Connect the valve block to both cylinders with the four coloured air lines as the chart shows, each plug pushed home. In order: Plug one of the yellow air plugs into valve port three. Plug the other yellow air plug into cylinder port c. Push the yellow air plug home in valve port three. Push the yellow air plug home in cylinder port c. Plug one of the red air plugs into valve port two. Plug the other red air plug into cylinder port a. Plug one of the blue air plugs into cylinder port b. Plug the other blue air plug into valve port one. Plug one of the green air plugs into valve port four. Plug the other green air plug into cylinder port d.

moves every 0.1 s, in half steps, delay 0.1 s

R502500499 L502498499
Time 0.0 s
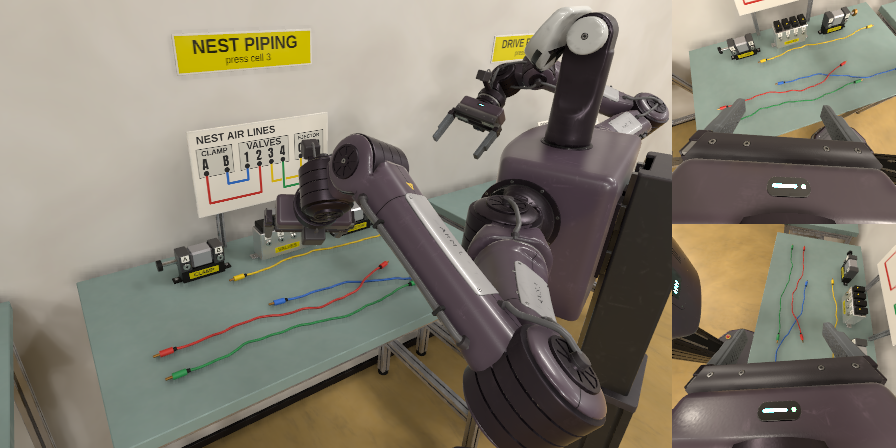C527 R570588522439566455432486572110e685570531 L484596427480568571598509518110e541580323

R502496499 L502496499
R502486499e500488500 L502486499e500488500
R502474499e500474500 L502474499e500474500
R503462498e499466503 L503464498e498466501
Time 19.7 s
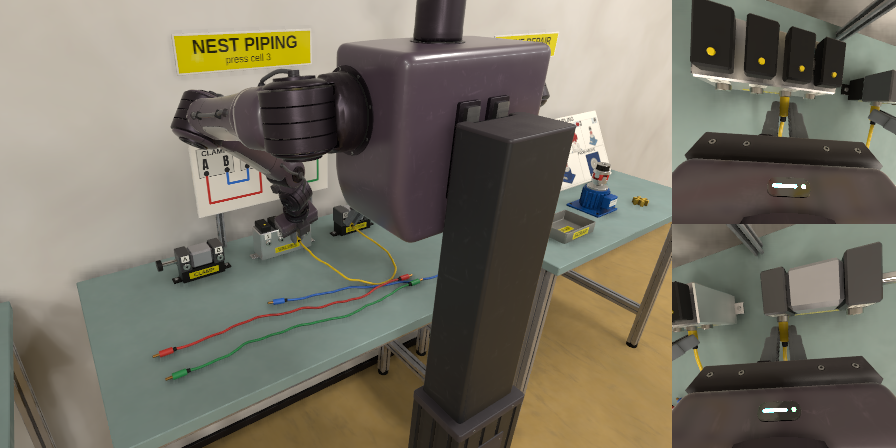C527 R509664567457587524581526552012e604570530 L471664542495586550581474552012e436556459

hold
hold
hold
R499500498
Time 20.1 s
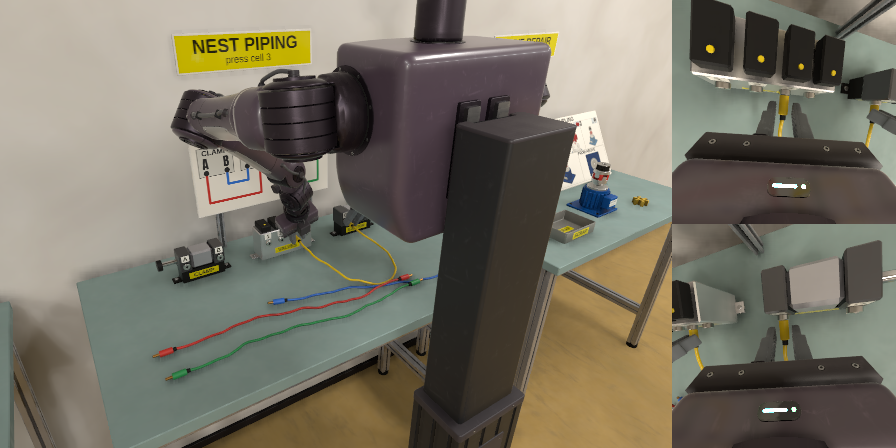C527 R509664566457587524581526552022e605569530 L471663541496586550581474552022e436556459

R501492497 L498492497
R504474495 L499474491
R513454487502504499505 L494456475500496500505
R523444472501512497500 L486442454497490499500
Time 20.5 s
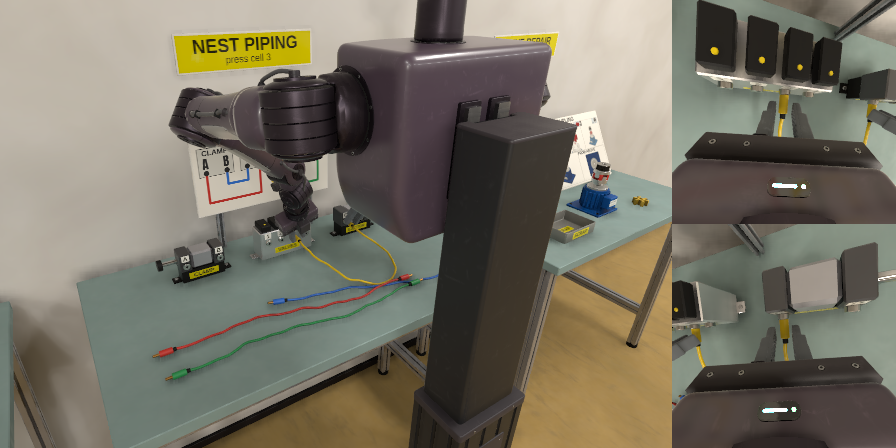C527 R510660566457587524582526552022e607567530 L471660540495586550581474553022e434552457

R525452459498522497500 L472452435496480500500e466464471
R523476453497532495500 L459478424496470500500
R522496452498536492500 L450500418493464500500
R520502453498536492500 L449508416493464500500
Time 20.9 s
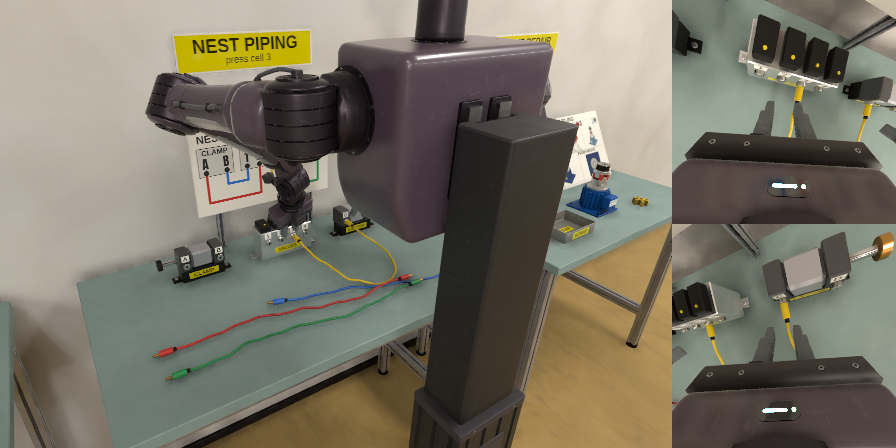C527 R516653557465589530591524534027e611566529 L464652526487588546570476567027e426548449

R519506451499536494500 L448508414494464501500
R522506452499536494500 L448504414492464502500e479500469
R524504448496536493500e470520504 L451504415491462501500
R524502448496536493500e461522505 L453504414493462500500
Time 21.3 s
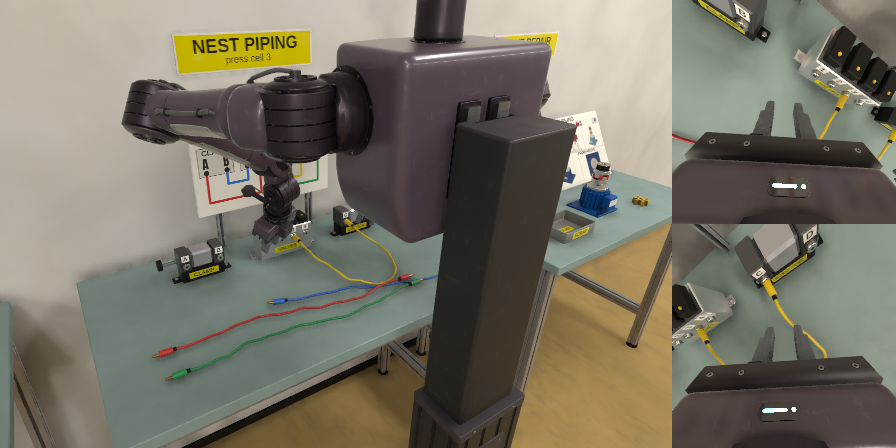C527 R520654547479591537598519507027e608570529 L452653508475590535549480585027e420548441

R524504451498538492500e455528504 L452504412494464501500
R523504449498538492500e448530503 L450506413492464502500
R522504447498536492500e439516511 L452506417491464501500
R519504446496534493500e422478529 L456504419493466500500
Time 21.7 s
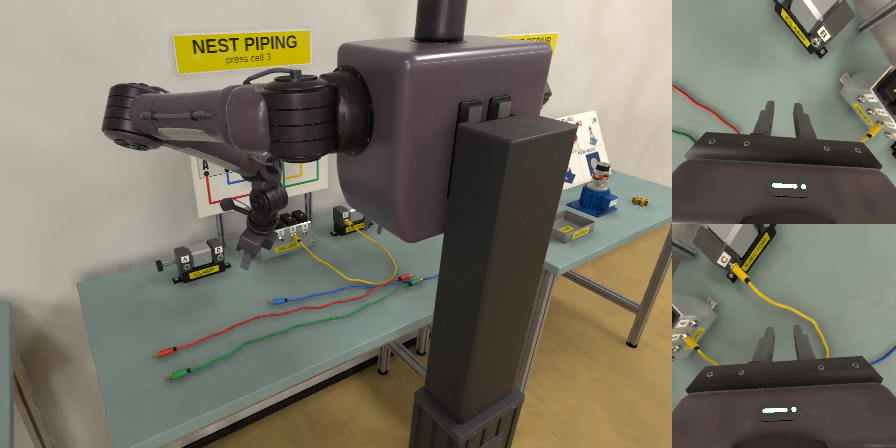C527 R525655535494592538597515479027e598574530 L441655489466591522523485596027e416549431

R518504449496534493500e402436543 L457504421494466501500
R524504451498536492500e393422539 L455504418492466502500
R529502452497538490500e400432523 L455504415491464501500
R530502449497538490500e409450508 L455502415493464500500
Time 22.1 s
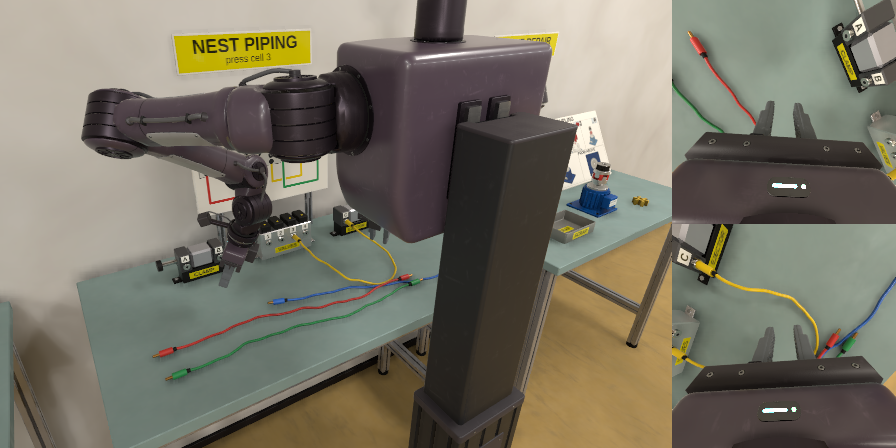C527 R529656524508593536588510454027e577560538 L431656471462592507497491600027e413549421

R529502447497536490500e420462499 L455502415494464501500
R527504448498536492500e433476494 L457504414492464502500
R527510451498538492500e448490492 L459508417491464501500
R528518457496538493500e459494490 L460516426493464500500
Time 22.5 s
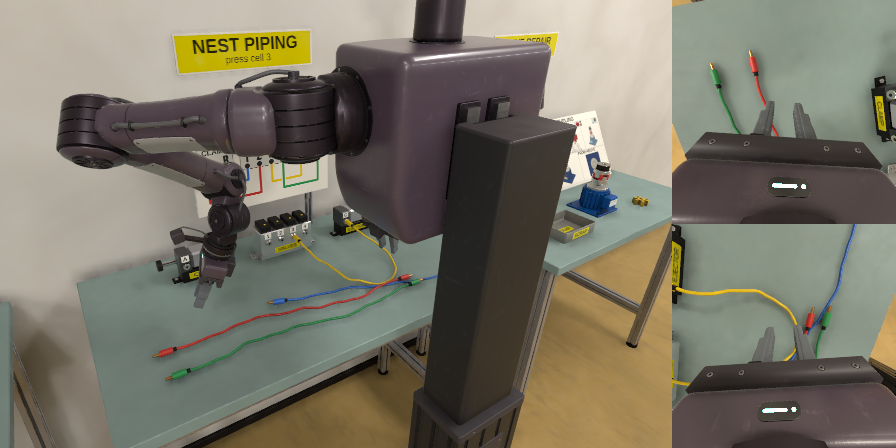C527 R535657513523593530573505431027e562555536 L420657452461592491469496595027e411549409

R527524467496534493500e464490491 L464524440494468501500
R523528484497524495500e474494492 L475528463496478500500
R516524495499516498500e486494497 L489524481496488500500
R509512499e495496499 L499510494498494501500
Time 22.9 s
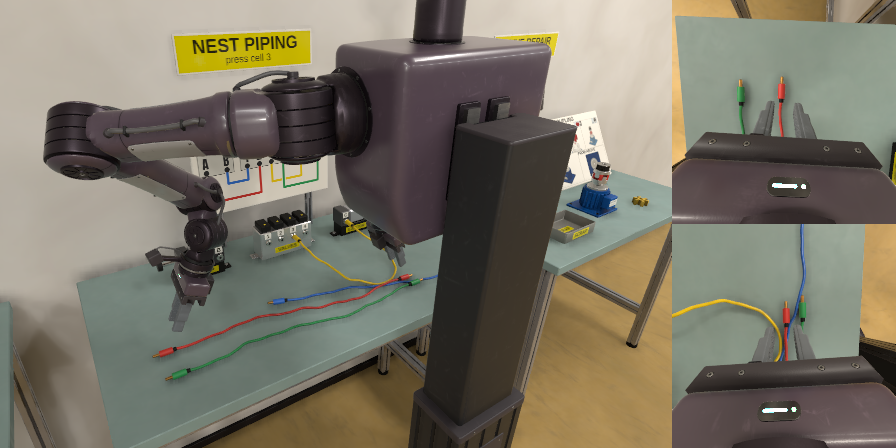C527 R540662508533592522555500417027e556554535 L413663441465591479450500586027e411551406

Re497498499
R503500498
hold
hold
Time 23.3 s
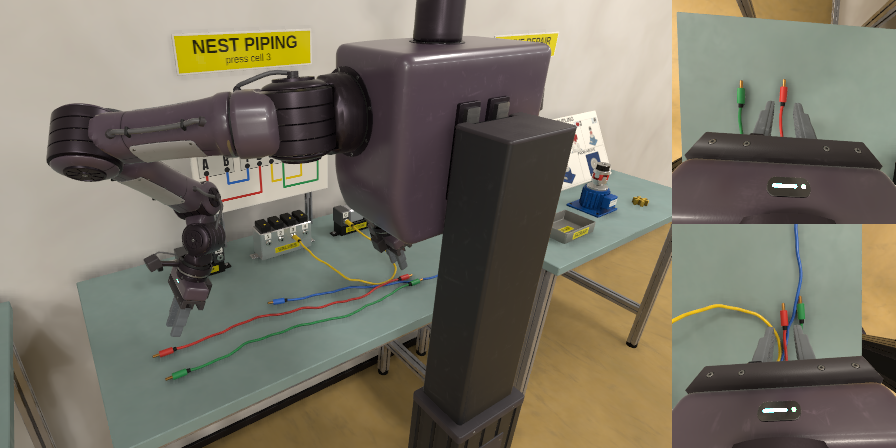C527 R540663508533592521554500416027e555554535 L413663441465591478448500586027e411551406

hold
R504500500 L504498502
hold
R504500500 L504498500
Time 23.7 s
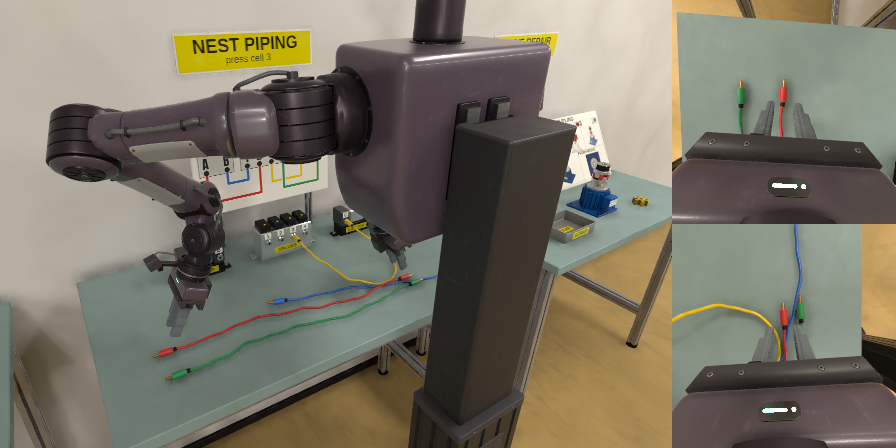C527 R540664508533592521554500416027e556554535 L413664441465591478448500586027e411551407

R504500500 L504498500
hold
R502500499500500500492
R504506502495500499500 L501506497
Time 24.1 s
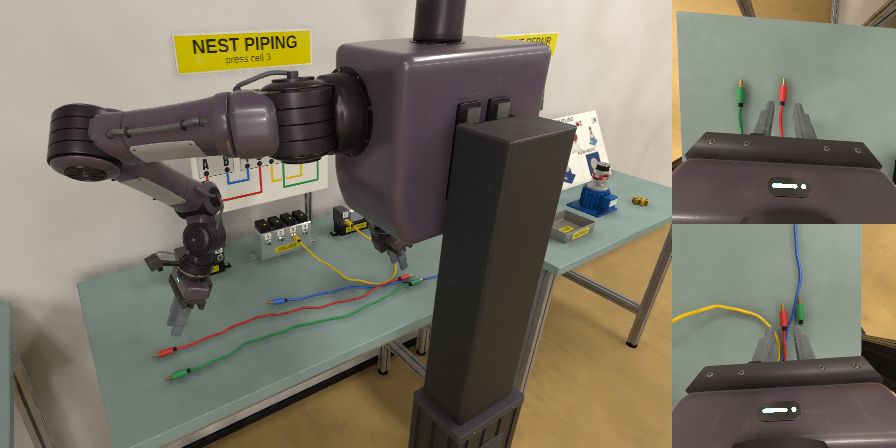C527 R541664508533592521554500416027e556554535 L413663441465591478448500586027e411551407

R508512505489500497500 L497516495
R510522508482502494500 L493526492
R509530511478502495500 L492534491501500502500
R511532510481502495500 L491536489e504524495
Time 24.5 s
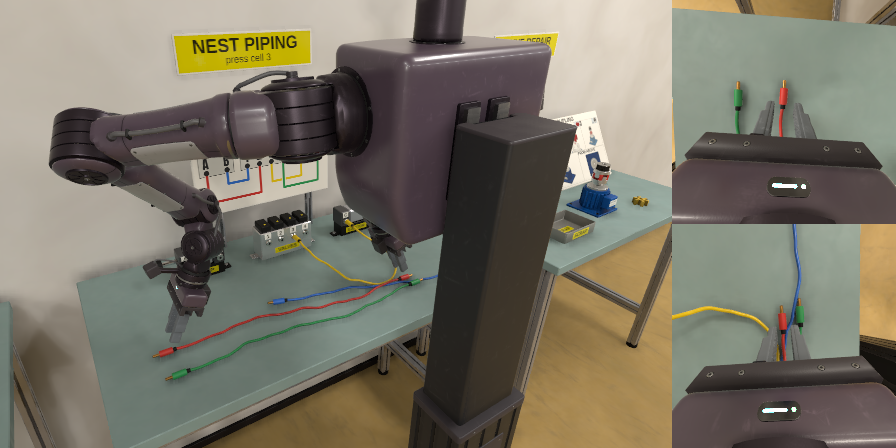C527 R542669509536593509553488416019e560555536 L411670439465591478448500586027e411553407

R515532505489502497500 L490530492e504522495
R514528501496500500500 L492524491e503514501
R512524500 L494518494
R510514501500500500500 L497510495
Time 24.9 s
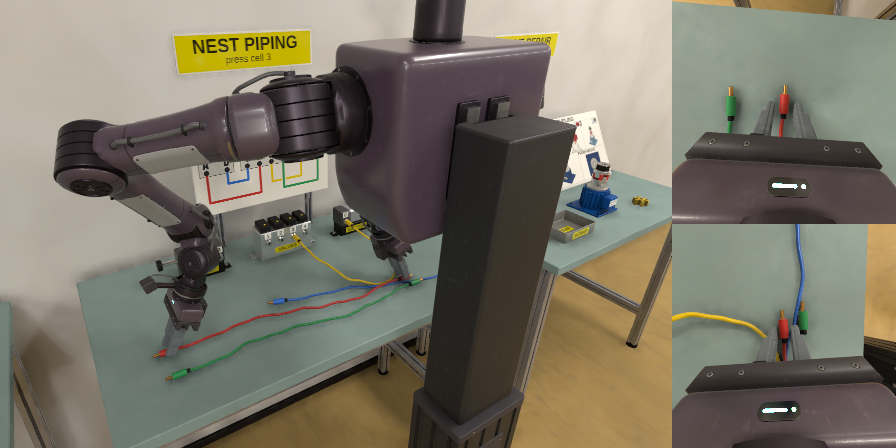C527 R544675510538593504553482417019e562559536 L409676438464591479448500586027e412557406

hold
L502500499
R502500499500500500481 L503498501500498500473
hold
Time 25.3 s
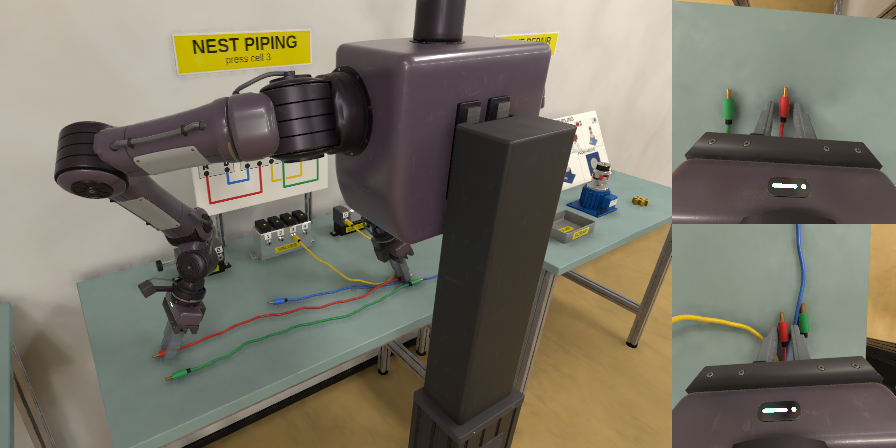C527 R545676510538592504552482417019e562559536 L408676438465591478448500585027e412557407

hold
hold
hold
hold
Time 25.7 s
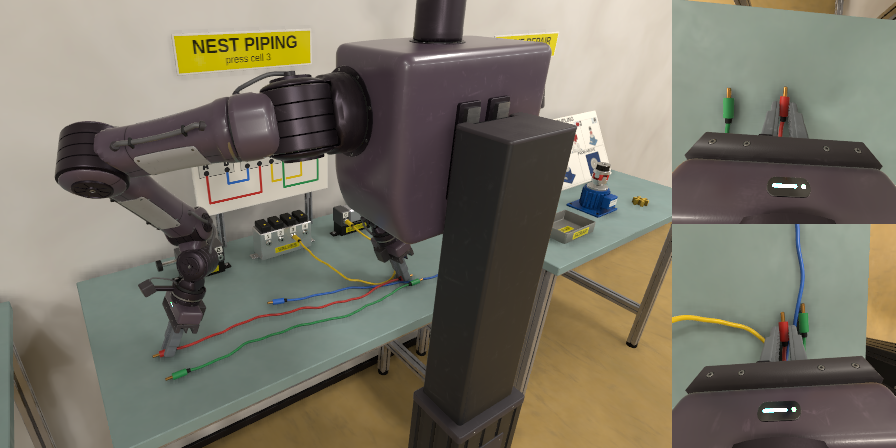C527 R545676510538592504552482417012e562559536 L409676438465591478448500585012e412557407

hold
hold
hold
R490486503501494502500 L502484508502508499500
